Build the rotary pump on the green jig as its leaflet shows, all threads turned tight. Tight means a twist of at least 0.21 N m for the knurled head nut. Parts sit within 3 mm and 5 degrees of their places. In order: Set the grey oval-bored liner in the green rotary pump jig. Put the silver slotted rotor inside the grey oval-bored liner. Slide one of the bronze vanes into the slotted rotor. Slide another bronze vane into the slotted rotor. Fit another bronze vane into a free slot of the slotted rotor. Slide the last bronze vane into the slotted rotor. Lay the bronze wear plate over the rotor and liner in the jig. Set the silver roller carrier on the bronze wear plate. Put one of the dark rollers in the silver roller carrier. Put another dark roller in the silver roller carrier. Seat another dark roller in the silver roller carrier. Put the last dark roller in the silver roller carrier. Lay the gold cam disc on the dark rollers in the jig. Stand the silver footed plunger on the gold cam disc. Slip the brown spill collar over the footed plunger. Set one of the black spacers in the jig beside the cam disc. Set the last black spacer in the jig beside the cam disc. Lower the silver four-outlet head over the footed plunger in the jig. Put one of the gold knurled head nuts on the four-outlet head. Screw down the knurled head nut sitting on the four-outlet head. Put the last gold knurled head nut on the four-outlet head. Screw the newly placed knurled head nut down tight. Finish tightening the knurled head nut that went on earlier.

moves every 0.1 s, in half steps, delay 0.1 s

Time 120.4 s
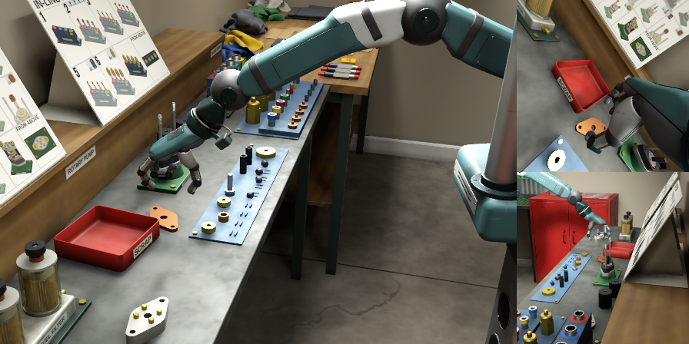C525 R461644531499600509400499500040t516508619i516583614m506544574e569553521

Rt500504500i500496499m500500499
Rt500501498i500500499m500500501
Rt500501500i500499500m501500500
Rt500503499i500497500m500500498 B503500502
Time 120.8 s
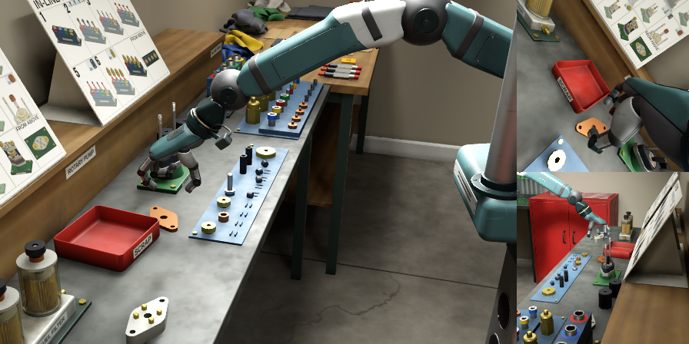C525 R461644531499600509400499501036t515512615i516581614m506543574e569553521

R502498499t500499497i500501500m499500500 B512500507
Rt500499497m500500501 B524500514
Rm500500501 B537501521
R501500502 B547501527
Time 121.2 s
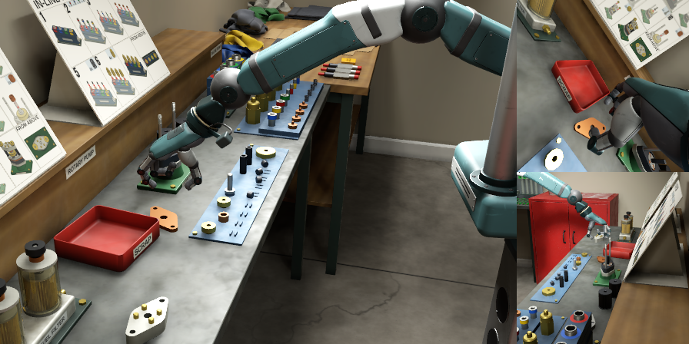C525 R461643533499600509400499498036t515512613i516582614m506543574e570553524

R499500498 B555502531
B561502535
B566502537
B568502537
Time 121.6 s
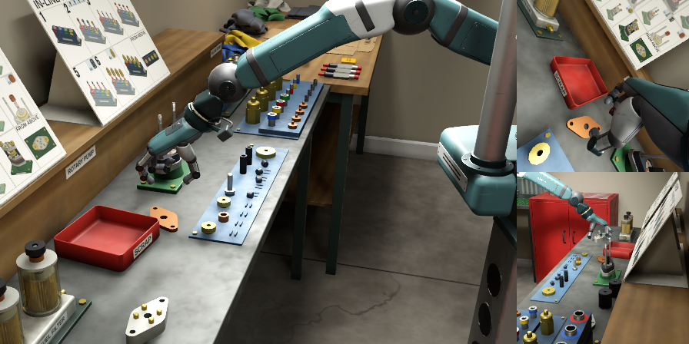C525 R459643538498600508401499488037t515511612i516582614m506544574e568553539

R500500500 B567502538
B563502537
B557502534
B550502529
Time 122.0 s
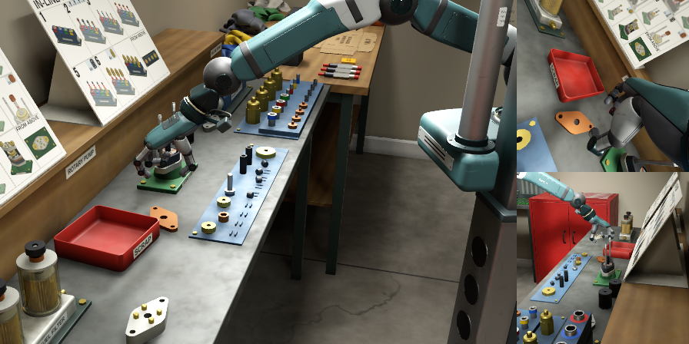C525 R456643545497600508403499477037t515511612i516582614m506544574e565553558

B540501522
R500500500 B529501515
R501500502 B517501509
hold
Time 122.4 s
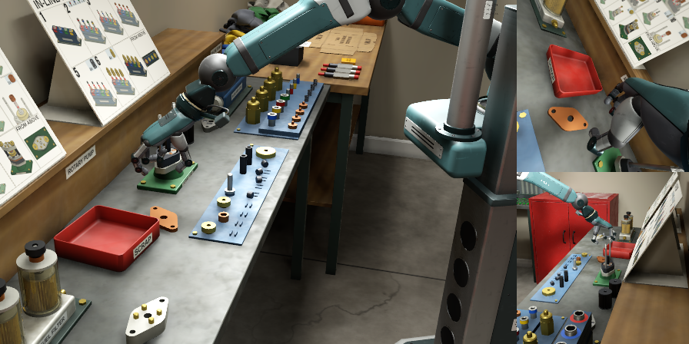C525 R454644549497600508404499471037t515511612i516582614m506544574e561553570

hold
hold
hold
hold
